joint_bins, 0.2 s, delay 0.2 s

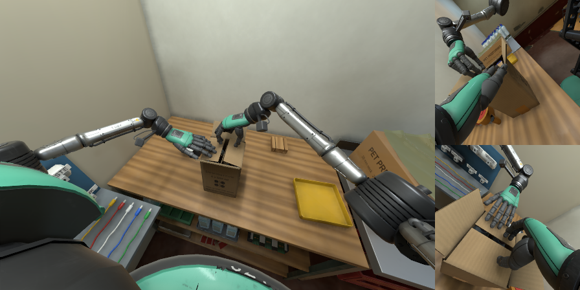R joints 63 7 -59 65 85 -70 -48, 493 118 255, -1 12 -99, -5 99 12, 45, tips 15 13 125, 24 73 125, 6 73 125, -10 40 66, -21 39 60. L joints 39 67 -51 91 -56 66 96, 422 252 190, 3 -25 -97, -7 96 -25, 31, tips 55 -104 74, 27 -143 96, 4 -156 98, -18 -145 97, -40 -122 85. Torso joints 436. Base. Head 18 44. Camera 78 25 649, 68 22 -70, 31 -95 0

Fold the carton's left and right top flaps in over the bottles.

128 127 128 127 127 128 128 100 128 129 127 128 127 128 128 127 128 128 128 128 128 128 128 116 143 138 120 155 135 105 75 128 128 128 128 127 128 128 128 128 128 128 128 128 128 128 128 128 128 128 128 128
